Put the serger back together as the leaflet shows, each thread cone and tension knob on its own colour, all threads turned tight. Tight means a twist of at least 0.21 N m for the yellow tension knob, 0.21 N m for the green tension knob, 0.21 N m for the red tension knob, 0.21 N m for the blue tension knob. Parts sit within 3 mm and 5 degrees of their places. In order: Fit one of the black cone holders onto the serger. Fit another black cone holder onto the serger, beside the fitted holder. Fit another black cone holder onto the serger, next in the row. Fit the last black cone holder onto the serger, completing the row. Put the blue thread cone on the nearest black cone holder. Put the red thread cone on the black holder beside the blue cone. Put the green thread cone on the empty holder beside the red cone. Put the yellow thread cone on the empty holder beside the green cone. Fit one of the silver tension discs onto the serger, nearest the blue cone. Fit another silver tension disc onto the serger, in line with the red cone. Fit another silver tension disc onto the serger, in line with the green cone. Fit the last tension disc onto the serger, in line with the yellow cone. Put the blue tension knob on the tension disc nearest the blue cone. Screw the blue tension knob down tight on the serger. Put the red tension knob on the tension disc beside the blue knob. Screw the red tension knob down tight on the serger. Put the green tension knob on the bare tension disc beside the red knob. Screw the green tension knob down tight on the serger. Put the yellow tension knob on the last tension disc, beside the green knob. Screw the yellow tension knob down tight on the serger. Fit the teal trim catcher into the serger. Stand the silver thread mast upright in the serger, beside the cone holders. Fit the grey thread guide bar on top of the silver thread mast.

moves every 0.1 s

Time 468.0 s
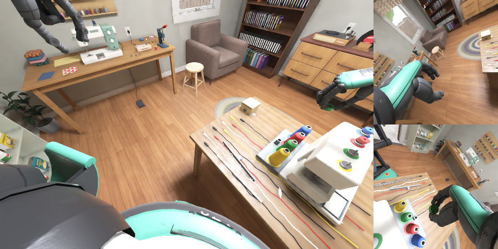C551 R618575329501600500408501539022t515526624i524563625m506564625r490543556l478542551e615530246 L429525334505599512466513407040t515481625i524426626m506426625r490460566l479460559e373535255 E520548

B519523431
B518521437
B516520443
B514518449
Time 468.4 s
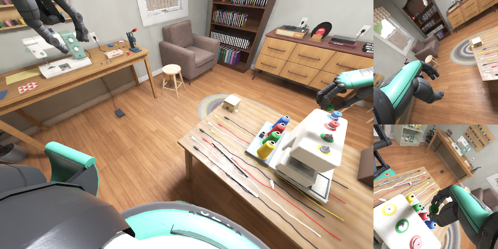C551 R618575329501600500408501539022t515526624i524563625m506564625r490543556l478542551e615530246 L429525334504599512466513407040t515481625i524426626m506426625r490460566l479460559e373535257 E520548

B512515456
B510512464
B508510472
B505507479
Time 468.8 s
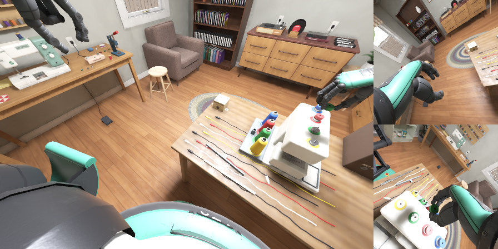C551 R618575329501600500408501539022t515526624i524563625m506564625r490543556l478542551e615530245 L429525334504599512466513407040t515481625i524426626m506426625r490460566l479460559e373535259 E520548

B503504488
hold
hold
hold
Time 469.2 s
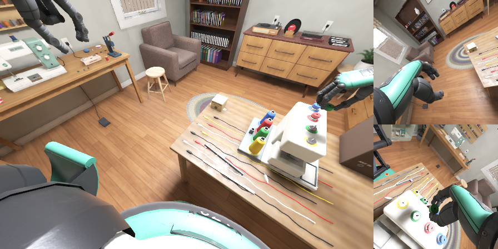C551 R618575329501600500408501539022t515526624i524563625m506564625r490543556l478542551e615530245 L429525334505599512466513407040t515481625i524426626m506426625r490460566l479460559e373535260 E520548

hold
hold
R501505499
R503511496500501500500
